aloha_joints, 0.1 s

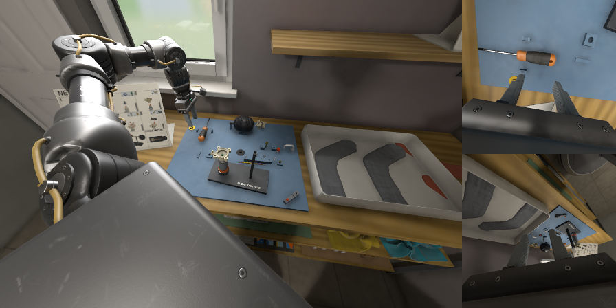R joints 117 50 -104 100 -61 35 69, 540 -244 1099, 6 55 -83, -99 11 0, 38. L joints 121 72 -129 87 -78 15 -137, 449 586 938, 4 -11 -99, -88 -48 2, 54. Torso joints 708. Base. Head 41 50. Camera 109 51 1400, 49 42 -76, 65 -76 0
[2.116, 1.254, -2.247, 1.519, -1.359, 0.266, -2.400, 0.49, 2.043, 0.874, -1.812, 1.752, -1.068, 0.607, 1.205, 0.34, 0.708, 0.000, 0.000, 0.000, 0.709, 0.865]

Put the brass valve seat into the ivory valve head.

[2.014, 1.177, -2.295, 1.304, -1.295, 0.273, -2.526, 0.49, 2.043, 0.873, -1.812, 1.750, -1.068, 0.608, 1.205, 0.34, 0.708, 0.000, 0.000, 0.000, 0.707, 0.865]
